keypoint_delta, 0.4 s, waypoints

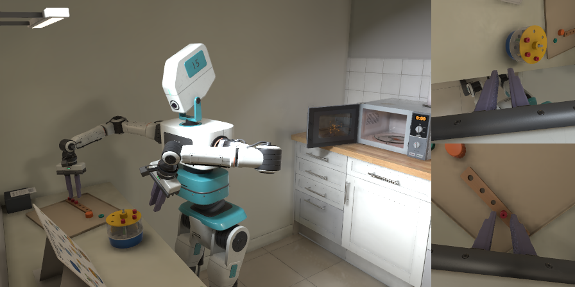R -727 716 1649, 0 100 -1, -100 0 4, 29. L -234 555 1171, -34 86 37, -59 -50 63, 20. Base. Camera 778, -1 27 96, 100 3 0

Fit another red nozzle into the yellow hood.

R499506501498499501498499501 L500500500 B500500500
